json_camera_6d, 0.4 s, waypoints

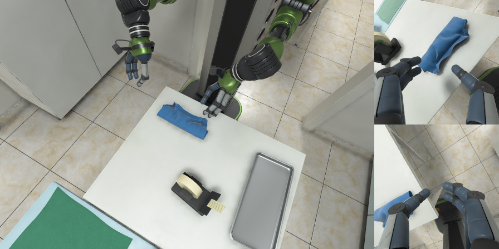R -177 -161 705, -28 67 68, -59 -68 43, 24, tips 0 -21 146, 12 20 147, -12 20 146. L 68 -64 708, -60 69 41, -15 -60 79, 60, tips 0 39 146, 12 -38 147, -12 -38 147. Base. Camera 669, 7 -45 -89
{"right": {"position": [-0.177, -0.161, 0.705], "rotation": [-0.754, 0.287, -0.591, -0.594, -0.682, 0.427], "gripper": 0.024, "thumb": [0.000, -0.021, 0.146], "index": [0.012, 0.020, 0.147], "middle": [-0.012, 0.020, 0.146]}, "left": {"position": [0.068, -0.064, 0.708], "rotation": [-0.786, -0.411, -0.463, -0.149, -0.600, 0.786], "gripper": 0.060, "thumb": [0.000, 0.039, 0.146], "index": [0.012, -0.038, 0.147], "middle": [-0.012, -0.038, 0.147]}, "base": [0.000, 0.000, 0.000]}

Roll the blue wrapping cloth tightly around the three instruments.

{"right": {"position": [-0.192, -0.162, 0.703], "rotation": [-0.786, 0.271, -0.555, -0.556, -0.703, 0.444], "gripper": 0.024, "thumb": [0.000, -0.021, 0.146], "index": [0.012, 0.020, 0.146], "middle": [-0.012, 0.020, 0.147]}, "left": {"position": [0.046, -0.062, 0.701], "rotation": [-0.509, -0.851, 0.131, 0.507, -0.174, 0.844], "gripper": 0.060, "thumb": [0.000, 0.039, 0.146], "index": [0.012, -0.038, 0.147], "middle": [-0.012, -0.038, 0.147]}, "base": [0.000, 0.000, 0.001]}
